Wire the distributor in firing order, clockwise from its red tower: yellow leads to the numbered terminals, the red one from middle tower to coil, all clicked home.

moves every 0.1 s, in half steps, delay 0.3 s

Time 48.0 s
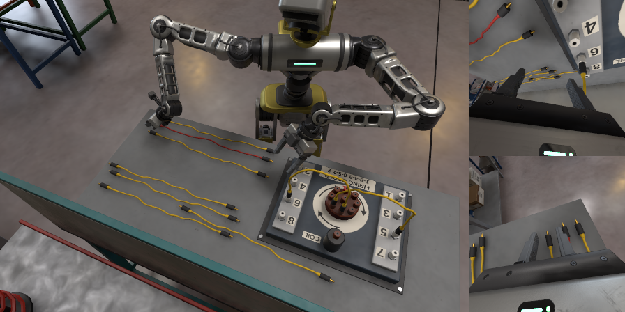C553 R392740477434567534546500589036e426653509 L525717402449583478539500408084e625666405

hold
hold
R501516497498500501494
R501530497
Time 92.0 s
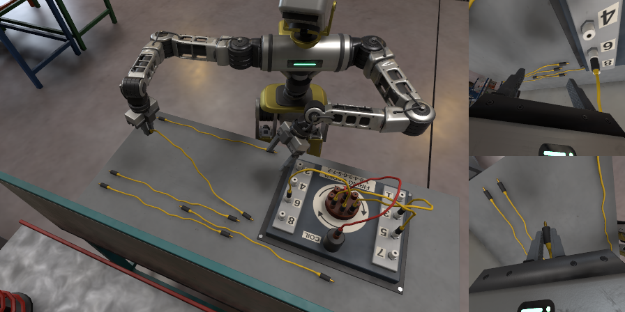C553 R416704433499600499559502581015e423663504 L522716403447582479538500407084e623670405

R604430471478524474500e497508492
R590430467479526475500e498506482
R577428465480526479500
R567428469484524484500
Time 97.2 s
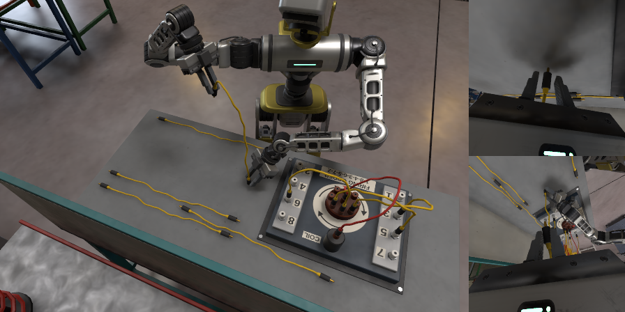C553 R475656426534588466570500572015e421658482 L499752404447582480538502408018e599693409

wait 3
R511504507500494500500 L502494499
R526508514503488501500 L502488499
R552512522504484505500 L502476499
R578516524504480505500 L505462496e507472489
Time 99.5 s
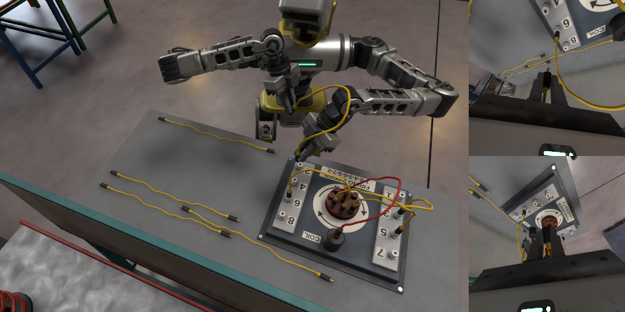C553 R537673417528592472570500571015e453638430 L540680381452586484536502407015e634652409

R559552461497520499500 L581422447496498508500
R554552459497520497500e558506472 L587436439496496512500
R545546459497518497500 L590454429494494515500
R538540462495516497500 L593470424491492518500
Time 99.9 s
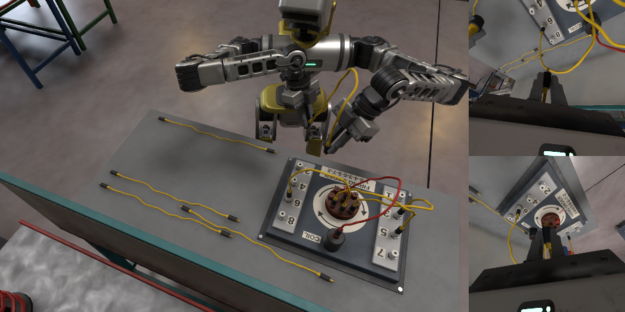C553 R552685408524592468580500559015e467639421 L559657369449584482536501407015e641646413

R530534464494514496500 L593486420489490518500
R526530466494512496500 L594496417489490518500
R520526466492510496500 L593506418491490518500
R518524466490510495500 L591516419491490518500
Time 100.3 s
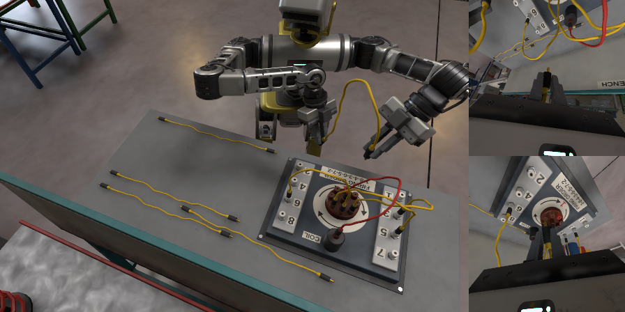C553 R560693400521590463587500550015e477641417 L577650355441577476539501408015e647648416

R518524466490510495500 L587528420491492516500e496514495
R516522465490510495500 L581544422492494513500e486510490
R514522466490508495500 L572564431494494508500e476514481
R513524464490508495500 L558584442
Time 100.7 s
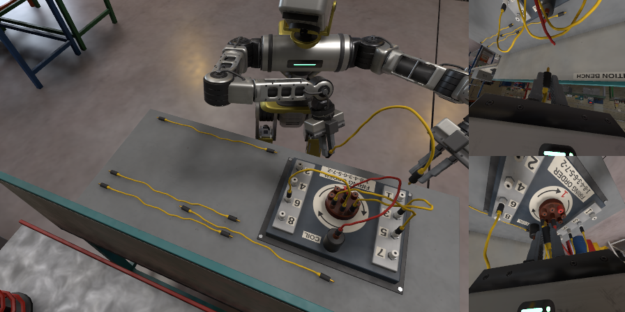C553 R565699393521587456591500542015e482645414 L598652337433566467545501411015e648652416

R512524466488508496500 L538608462502502493500
R510522467488508496500 L517622482507506483500
R508522474490506497500 L499628498511508477500
R507522477493506498500 L486628509511508475500
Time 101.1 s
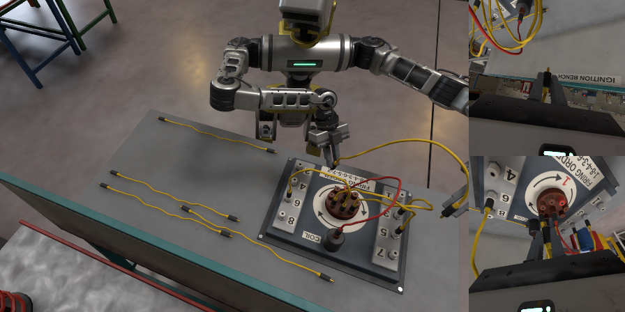C553 R568704385521583448593500536015e486648413 L613668323431562463548501412015e641656411

R504522482493504498500 L480628517511510475500
R506526485495504497500 L479624520511510477500e501540504
R503532490495502497500e508512497 L480610517509508482500
R502534493 L487594513506504487500
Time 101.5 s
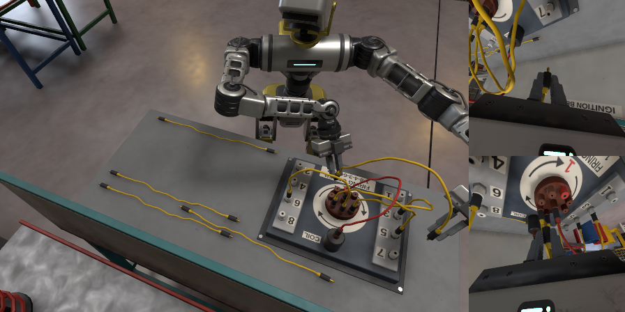C553 R570710378520578440595500531015e488652412 L612700324442577473541500409015e639667410

R501530497 L494566506502502493500
R499522498 L498540501
R500512500 L500516500
hold
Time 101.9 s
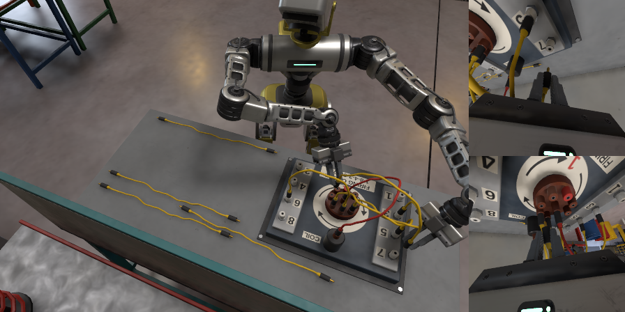C553 R570716377520576438595500530015e490656411 L609719327449583479538501407015e638674410

hold
L500500500
hold
hold
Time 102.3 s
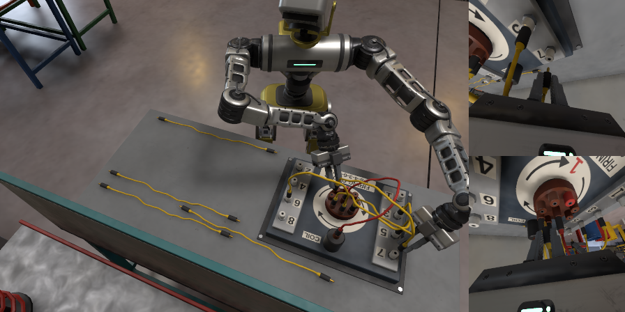C553 R570719377520576439595500530015e490657411 L609723327449584479538500407015e638675410

R498512501499502498500 L498512501502500499500
R496524499497502499500 L498522501503502501500
R496528499497502499500 L497526499
R498526501 L499524498
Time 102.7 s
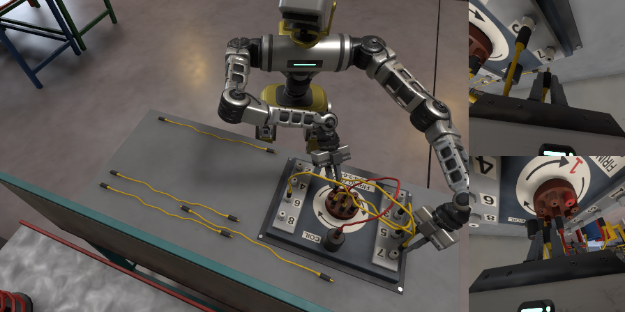C553 R570720377520576438596499529015e490657411 L609724327449584480537501407015e637675410

R500522500 L500522500500498500500
R500520500 L502520499
R500512500 L502514499
hold
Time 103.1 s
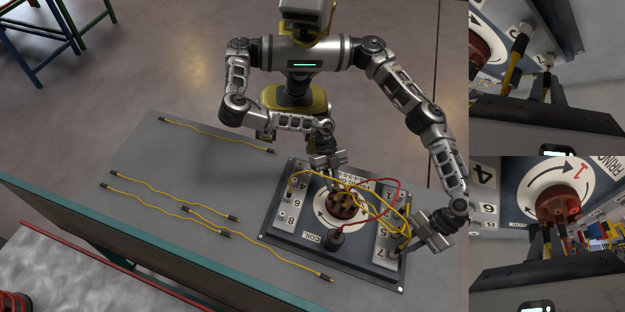C553 R570726377520575437596499529015e490661411 L609729327449584481538502407015e634677409

hold
hold
R500516500 L500518500
R500526500 L500528500
R500530500e506510498 L500534500
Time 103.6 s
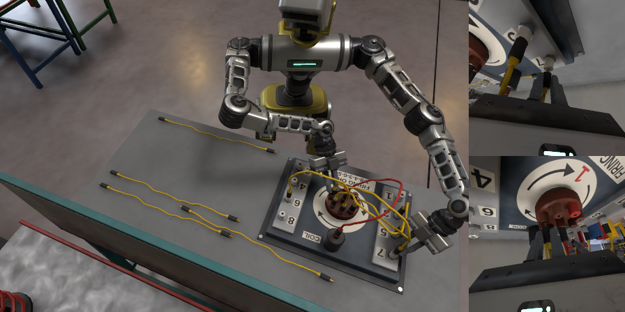C553 R570726377520575437596499529015e490662411 L609730327448583480538502407015e634677409

R500532500 L500536500
R500532500 L500538500
hold
R500516500 L500526500
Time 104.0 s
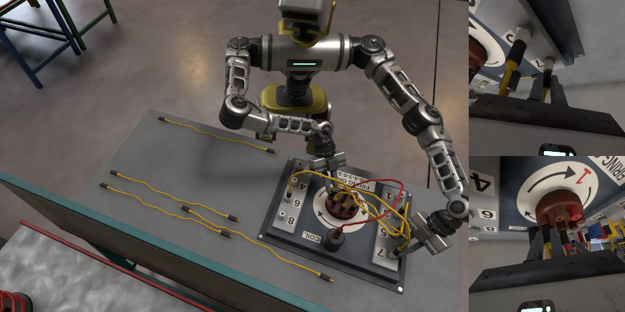C553 R570729377520573435596499529015e491664411 L609731327447583479538501407015e632678409

R500506500 L500508500
R500500500 L500502500
R500494500 L500496500
hold
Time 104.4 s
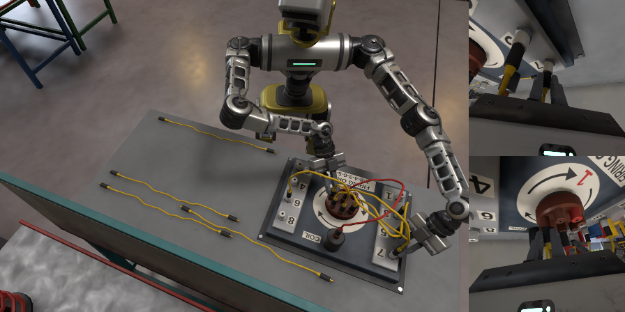C553 R570729377520574435596500529015e491664411 L609733327447583480538501407015e633679409

R500494500
hold
hold
R500496500500500500510 L500498500499500498510
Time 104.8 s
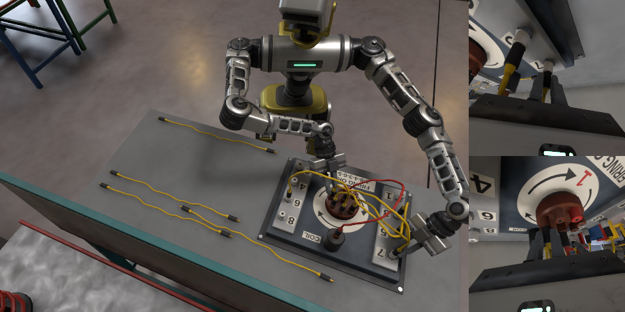C553 R570729377520576437596499529015e491663411 L609732327448583481537502407015e633679409

R500500500499500498506 L500500500499500498506
R499504503
R499504503 L500504500502500499500
R497492510 L504496501
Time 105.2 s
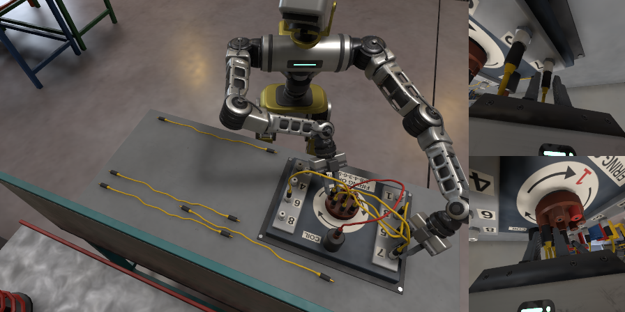C553 R570728377520575437596499529021e491663411 L609732327448583480537501407023e633679409

R494478519 L510486505
R487458536501500502500e486466503 L522468509
R477442550e479454505 L532452512
R457440559507498502500e455452511 L541444516499500503500
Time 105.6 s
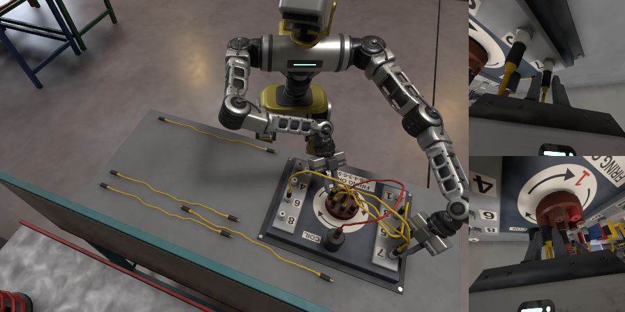C553 R569726379520575437596498529021e490662411 L610731327449584481537502407021e634678409

R437448557514494504500 L548446522499502503500
R412474545520490508500 L553460524497502505500
R392500530525486511500 L553476524496502508500
R382520519529484511500e383494553 L551498525497504510500
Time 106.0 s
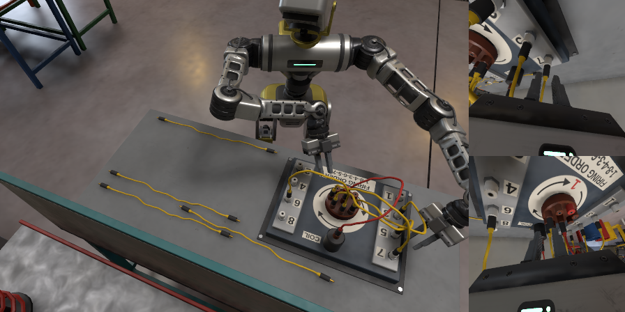C553 R560714391520579442595498531021e480652413 L619720331448583481537502407021e644674413

R379530511532484512500 L547508526496504512500
R381532511530486515500 L548520528496504512500
R382530513529486516500 L546524529496504512500
R379526516526484514500 L542528530496504512500
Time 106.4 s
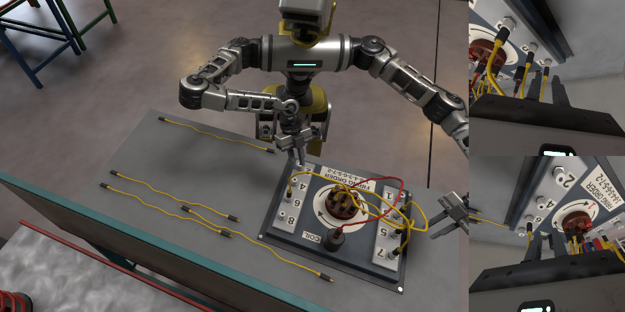C553 R532717396518592464590499543021e455651424 L631718337441578479534501406021e652675419

R378522520526484514500e440508565 L539530533498504511500
R377518525527486516500e448502564 L532530538497504510500
R377514525525486519500e457504559 L526530540497504510500
R374512528524486519500e464508556 L515526544496504508500
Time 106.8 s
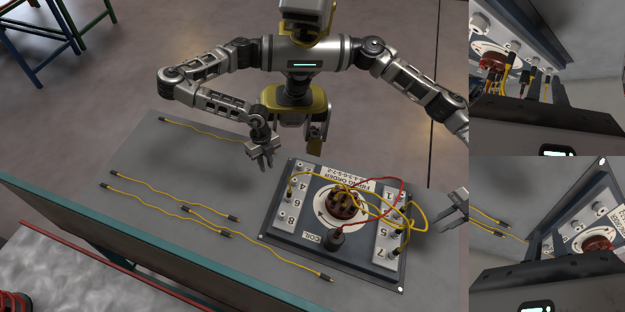C553 R505723400511598485585499552021e438653439 L640724344433572479531502405021e657679424

R372510529524486519500e471506552 L503520546498502507500
R372510527526484521500 L490512552e544498561
R370512523525484523500 L474502555500500500500
R369514524525484525500 L457492559501500496500
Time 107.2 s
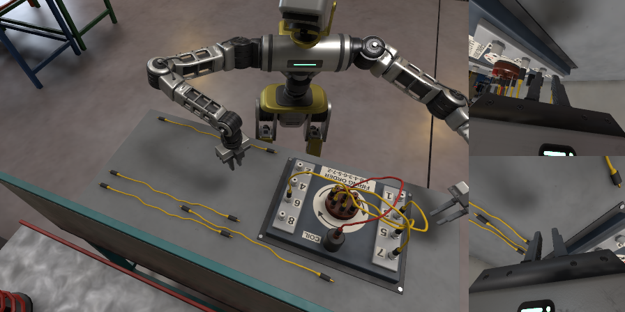C553 R477725406498600504579499561021e429655452 L642729354429567479529501404021e664683434

R368514522525484525500 L441484562502500493500
R369512517524484526500 L428476562503500490500
R369512517522484526500 L419472561504500488500
R367512518519484525500e495500516 L414472557506500485500
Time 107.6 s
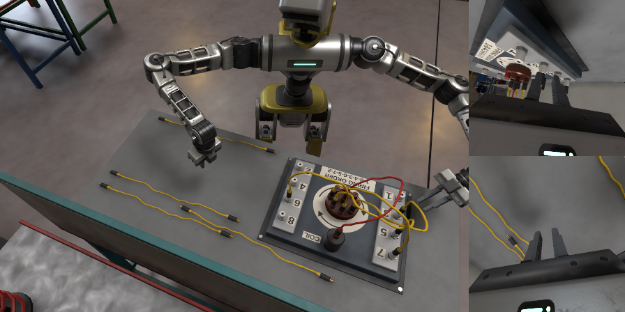C553 R453728411483596520572499569021e426657460 L634728366431570479530501405021e674679449

R366512516517482524500 L410472554506500485500
R367508513514482523500 L409472550506500485500
R368508515513484521500 L410474547506500485500
R368508515512484521500e495520516 L407480544505500484500e485502463
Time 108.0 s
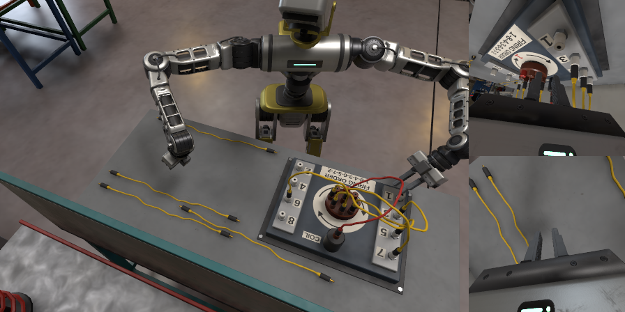C553 R420731415462587531562499578021e424658464 L613721380441578481531501405021e677674455

R366506516512482521500e493522517 L406482540505500484500
R367508513511482520500 L402486540507502483500
R371508512508482518503 L395492540507502483513
R383510510506484517500 L390494535505502484500
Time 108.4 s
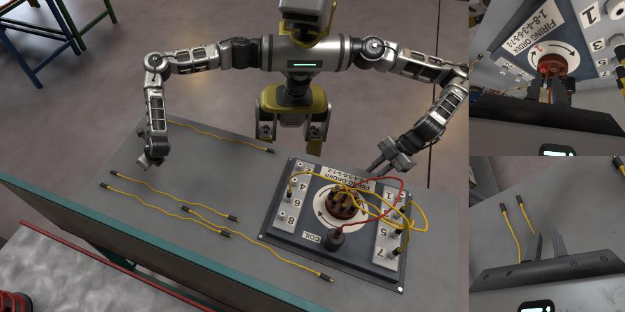C553 R395733419449579534554499584021e423662468 L595717388450585484531500405021e674674448

R398512511505486515503 L384496533506502485523
R420514506505488513500 L381500528504500492500
R441516501501490510503 L377504525501498497513
R463518498500494506500 L376506521497496505500
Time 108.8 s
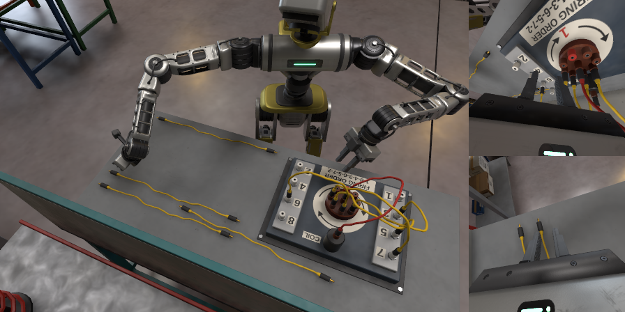C553 R370735423437571532545499589027e423665467 L571715396461591488529500404046e659680426

R478520499501496504503 L376506519496494514512e408518453
R489520498 L386506513494492521500
R496516499501498502503 L403504507491492524513
R500512500 L432504506492492520500
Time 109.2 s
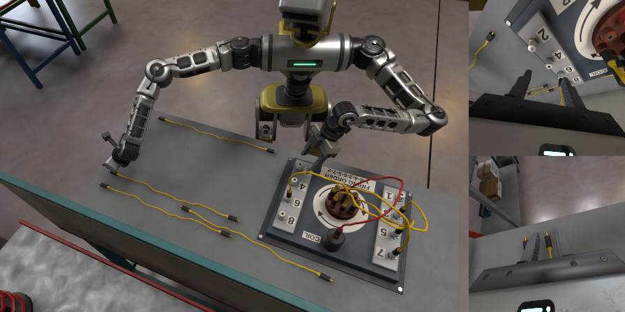C553 R360740424433567530541499591033e424667464 L540717402457589485532500405071e636684412

R499508498 L461502503496494514500
L481500500499498509500
hold
hold
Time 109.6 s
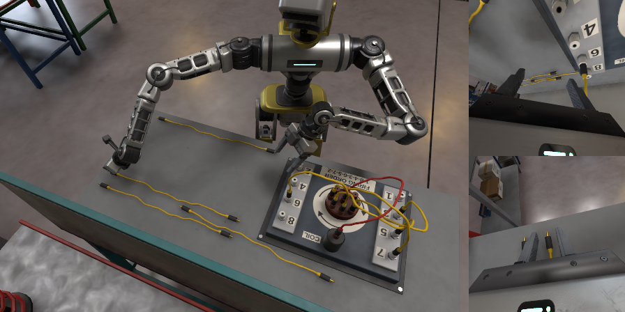C553 R359743424432567530540500592036e425669462 L528717403448583479537500407084e626689410

hold
R500514500498500501494
R501530497
R501538496
R500540494
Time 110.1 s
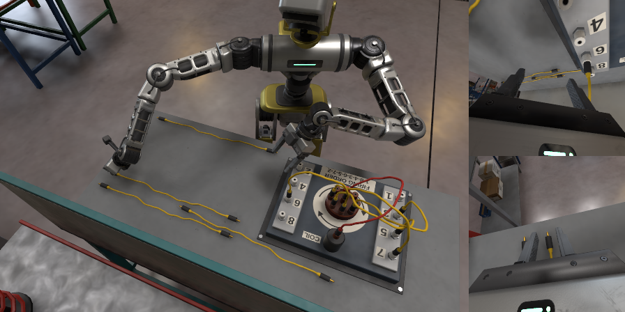C553 R359743424432567530540500592036e425669462 L527717402447582479537500407084e626689410

R499538496
R499536498
R500528500
R502518499
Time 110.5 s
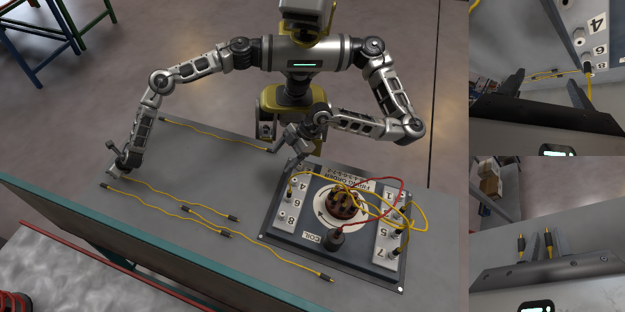C553 R359751423432567530540500592030e427674457 L527717402447582479537500407084e626689410

hold
R500502500500500500470
hold
hold
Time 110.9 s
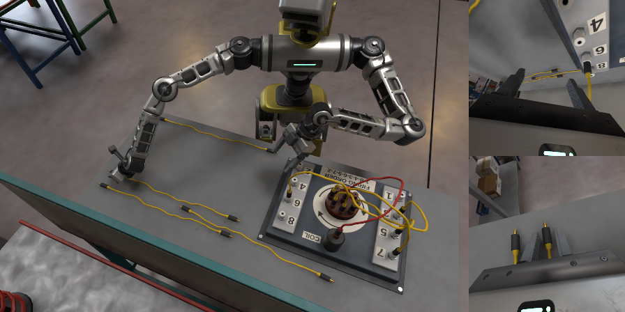C553 R360757423432567530540500592030e429677455 L527717402447582479537500407084e626689410

hold
R500498500
R500486500499500498500
R505468503499502496500
R528448507493512485500
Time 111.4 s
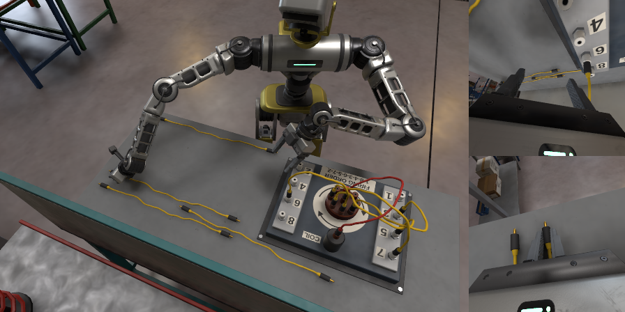C553 R360757423432567530540500592015e429677455 L527717402447582479537500407084e626689410

R550430510487524475500
R570418514479532463500
R586414517471538457500
R594412515466540455500
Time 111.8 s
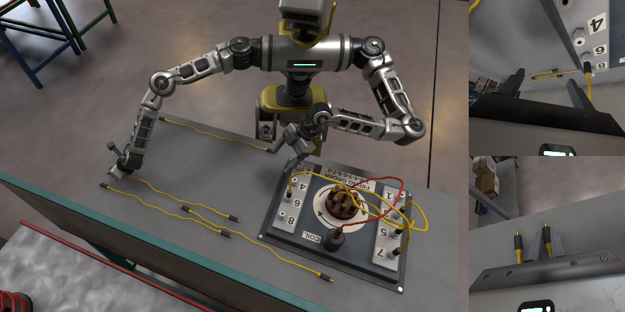C553 R364748424439573531546501589015e424669463 L527717402447582479537500407084e626689410

R597410507461538454500
R599408500460534457500
R599406494457530460500
R600406483456524462500
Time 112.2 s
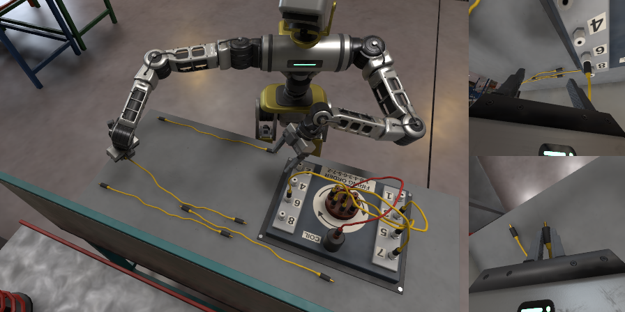C553 R382729426473594523569502573015e421664483 L527717402447582479537500407084e626689410

R602406476456518464500
R604406471457512468500e508520535
R607406468461508473500
R610408469469504477500
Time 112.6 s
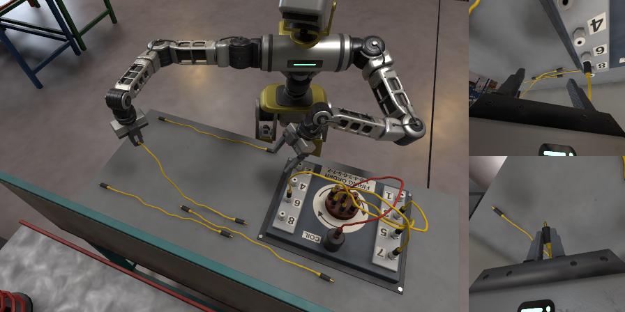C553 R404708424503600493582502557015e422667498 L527717402447582479537500407084e626689410

R612412470475500481500
R614414474480496486500
R616416480486494490500
R618420485491492492500
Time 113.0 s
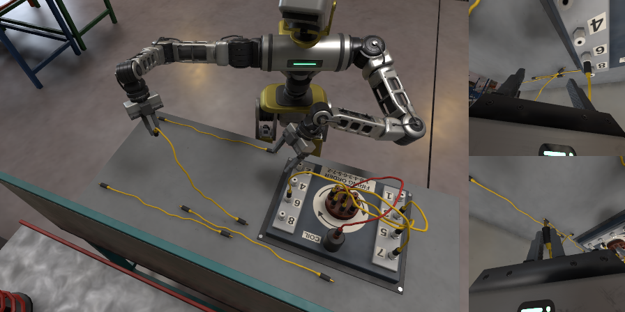C553 R430686417521591464585501552015e423669500 L527717402447582479537500407084e626689410

R616424488496490495500
R609430492499490498500
R602436497502490499500
R593444500503490501500
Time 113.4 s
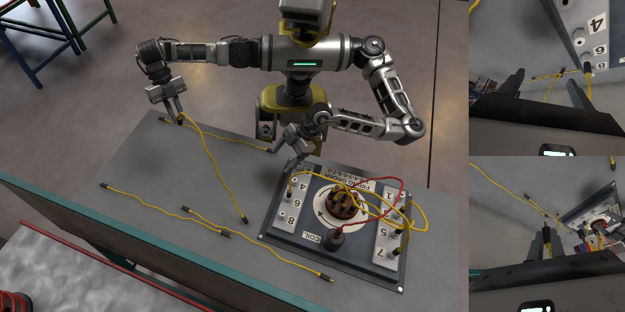C553 R456668414527587459582501557015e421663491 L527717402447582479537500407084e626689410

R581452502505492503500e512446441
R570460506505492503500
R559464507503494503500
R549474509503496503500
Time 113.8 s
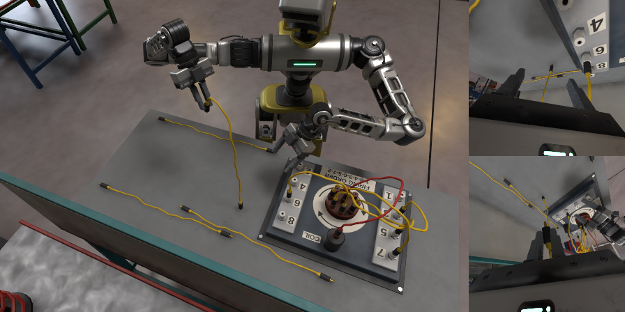C553 R476655413528589464578501563015e423652475 L527717402447582479537500407084e626689410

R535482511503500503500 L500502500
R512496517503504501500 L494508500
R490510520502506499500 L486520496
R468522519499508498500 L472538493
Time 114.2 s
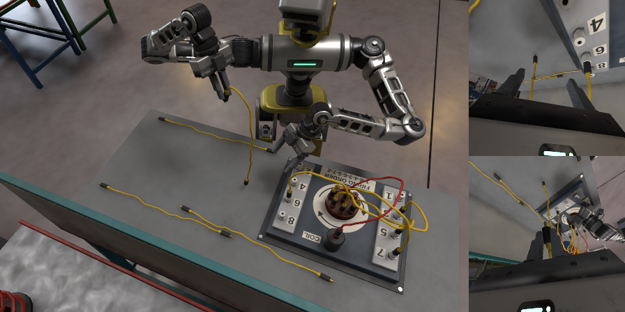C553 R487649416527591467576501565015e426643467 L527717402447582479537500407084e626689410

R456528515499510498500 L461554490
R460526512499510498500 L451568487
R471520508 L445576487
R479514505498504501500 L449572488
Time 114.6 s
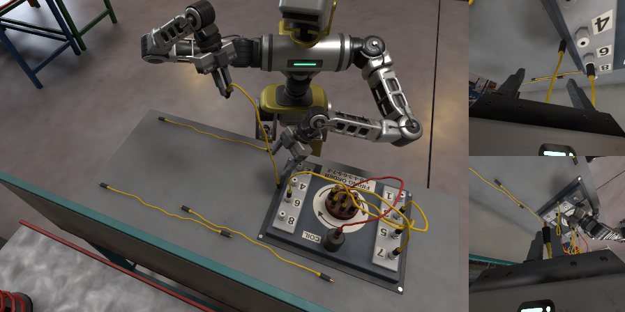C553 R482653420525590466580500560015e424648474 L521725401447582479537500407084e621693410

R482510504498504501500 L458560489498498501500
L470542493
R498502501 L482524498
L492510496
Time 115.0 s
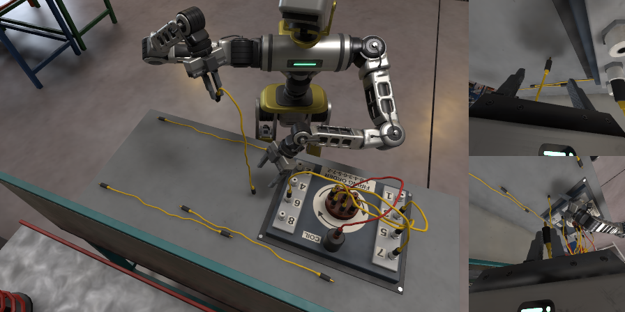C553 R477657421524590464583501556015e422653479 L510741398447582479538500407084e611701412

hold
L500500500
hold
hold
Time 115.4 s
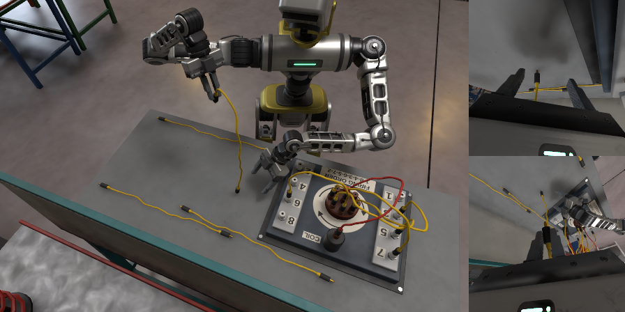C553 R476657421524590464583501556015e422653479 L508744397447582478538500407084e609702413

hold
hold
hold
hold
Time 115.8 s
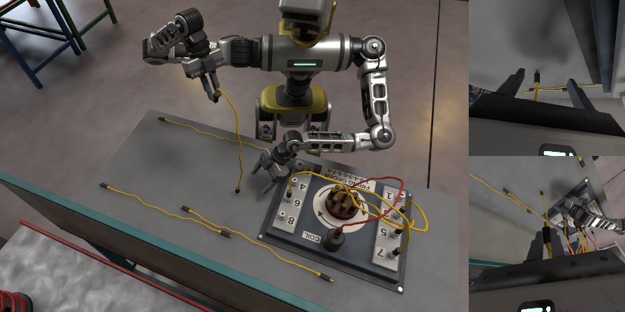C553 R476657421524590464583501556015e422653479 L508744398447582478538500407084e609702413

hold
hold
hold
L485508501501500504490
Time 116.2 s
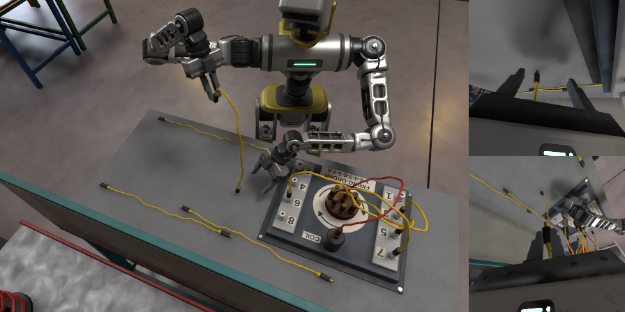C553 R476657421524590464583501556015e422653479 L508744398447582478538500407084e609702413

L471516501501500510481
L461520503503500514500
L458522501503500514491
L455522498502500512500e473512507
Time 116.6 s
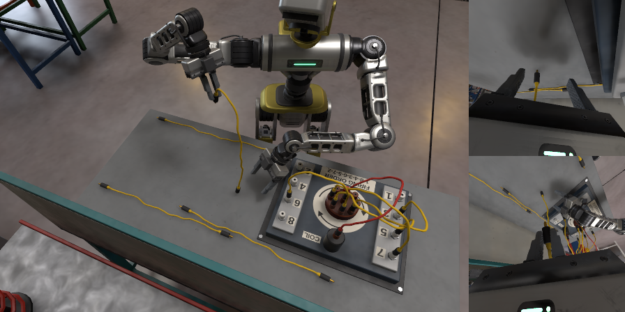C553 R476657421524590464583501556015e422653479 L505746398444580479538502407065e607704414

L456520494501500510491
L459516491503500508500
L465512491501500504491
L476508491
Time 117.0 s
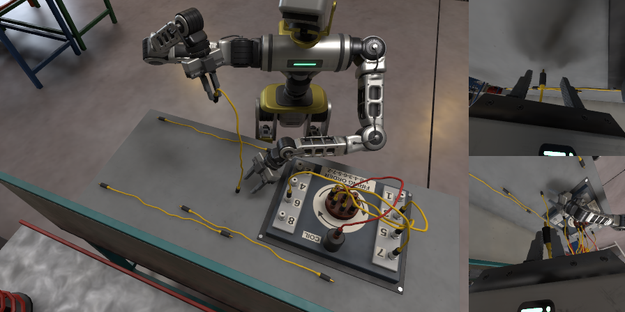C553 R476657421524590464583501556015e422654479 L496750397438575480537506407047e601707416

L484506495500500500494
hold
L499500498500500500468
L500500500
